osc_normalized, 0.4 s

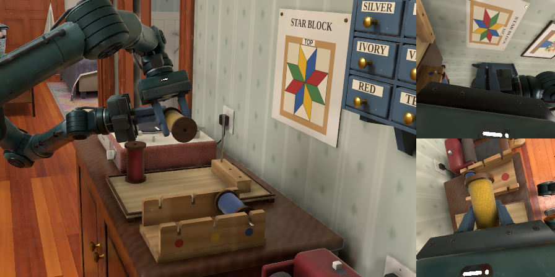R 517 -87 214, 16 -50 -85, -98 1 -19, 44. L 517 31 221, 89 -42 20, -21 1 98, 5. Base. Camera 175 -1074 500, 37 88 -28, 92 -38 4

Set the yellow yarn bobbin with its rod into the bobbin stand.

[0.000, 0.000, 0.000, 0.000, 0.000, 0.000, 0.38, -0.005, -0.281, 0.003, 0.000, 0.000, 0.000, 1.00, 0.000, 0.000, 0.000]
